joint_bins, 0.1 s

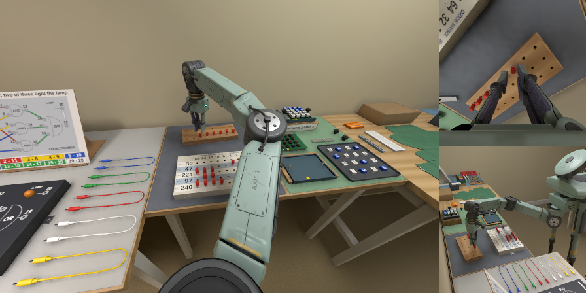R joints 34 107 -85 65 -76 102 -106, 842 -3 83, 0 0 -100, 65 76 0, 18. Torso joints 521. Base. Head -8 40. Camera 240 -12 461, 76 -11 -64, -14 -99 0

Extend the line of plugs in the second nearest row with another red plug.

128 128 128 128 128 128 128 39 128 128 128 128 128 128
